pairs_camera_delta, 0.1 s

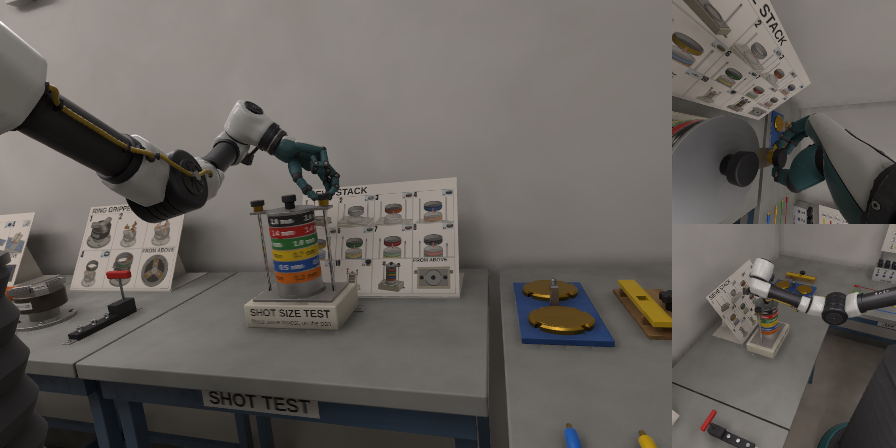R -31 -64 935, 42 85 -32, 81 -19 56, 26, tips 13 26 124, 24 67 125, 5 66 124, -11 43 56, -22 42 51. Base. Camera 367, -11 -98 -17

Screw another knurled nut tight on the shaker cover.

position x=-1 y=+1 z=-1 rotation rx=-1.9 ry=-16.3 rz=-2.7 grip=+10 thumb thumb_x=+1 thumb_y=-6 thumb_z=+0 index index_x=+1 index_y=+6 index_z=+0 middle middle_x=+0 middle_y=+7 middle_z=+0 ring ring_x=+0 ring_y=-1 ring_z=+2 little little_x=+1 little_y=-1 little_z=+1 | base forward=+0 left=+0 turn_left=+0.0
